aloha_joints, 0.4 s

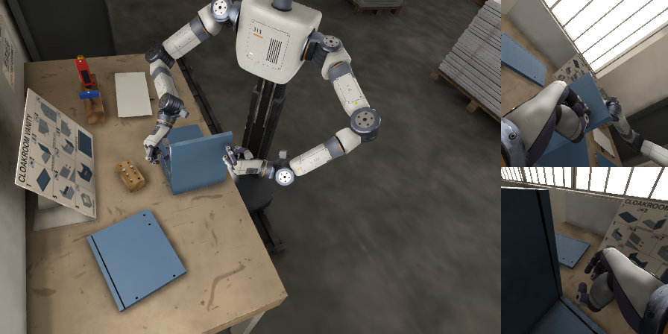R joints 37 39 -53 100 14 -50 88, 638 -141 977, 32 46 -83, 92 -34 17, 10, tips 17 29 106, 17 65 107, 6 43 74, -10 40 66, -21 39 59. L joints 76 46 -114 87 37 46 127, 525 63 1088, -39 -92 6, -92 39 1, 0, tips 21 -44 80, 17 -48 124, 6 -44 75, -10 -40 66, -23 -39 60. Torso joints 814. Base. Camera 1221 338 1888, -63 -16 -76, -43 89 16
[1.326, 0.807, -1.995, 1.526, 0.647, 0.806, 2.213, 0.00, 0.021, -0.044, 0.080, 0.017, -0.048, 0.124, 0.006, -0.044, 0.075, -0.010, -0.040, 0.066, -0.023, -0.039, 0.060, 0.639, 0.682, -0.918, 1.750, 0.239, -0.880, 1.538, 0.11, 0.017, 0.029, 0.106, 0.017, 0.065, 0.107, 0.006, 0.043, 0.074, -0.010, 0.040, 0.066, -0.021, 0.039, 0.059, 0.814, 0.000, 0.000, 0.000]

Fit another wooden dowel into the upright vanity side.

[1.324, 0.806, -1.995, 1.523, 0.647, 0.808, 2.212, 0.00, 0.021, -0.044, 0.080, 0.017, -0.049, 0.125, 0.006, -0.044, 0.075, -0.010, -0.040, 0.066, -0.023, -0.039, 0.060, 0.841, 0.639, -1.059, 1.494, 0.399, -0.930, 1.237, 0.11, 0.017, 0.029, 0.106, 0.017, 0.065, 0.107, 0.006, 0.043, 0.074, -0.010, 0.040, 0.066, -0.021, 0.039, 0.059, 0.816, 0.000, 0.000, 0.000]
